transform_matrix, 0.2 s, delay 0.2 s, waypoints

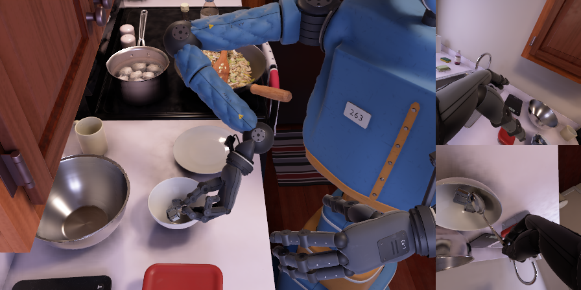R 505 -217 144, 91 -40 -2, 23 56 -79, 0, tips 17 40 123, 24 55 125, 6 52 124, -14 43 56. L 529 76 406, 2 -87 -49, -100 2 -9, 96, tips 17 13 122, 29 -106 124, 6 -107 125, -18 -107 121. Camera 864 223 909, -51 -49 -71, -70 72 0
right matrix: -0.335 0.227 0.914 0.505 -0.721 0.563 -0.404 -0.217 -0.606 -0.795 -0.025 0.144; gripper: 0.000; thumb: 0.017 0.040 0.123; index: 0.024 0.055 0.125; middle: 0.006 0.052 0.124; ring: -0.014 0.043 0.056
left matrix: -0.088 -0.996 0.024 0.529 -0.487 0.022 -0.873 0.076 0.869 -0.089 -0.487 0.406; gripper: 0.096; thumb: 0.017 0.013 0.122; index: 0.029 -0.106 0.124; middle: 0.006 -0.107 0.125; ring: -0.018 -0.107 0.121

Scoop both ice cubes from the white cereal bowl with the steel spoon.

right matrix: -0.313 0.188 0.931 0.503 -0.741 0.564 -0.363 -0.213 -0.594 -0.804 -0.037 0.147; thumb: 0.020 0.064 0.112; index: 0.023 0.038 0.117; middle: 0.006 0.048 0.121; ring: -0.013 0.042 0.056
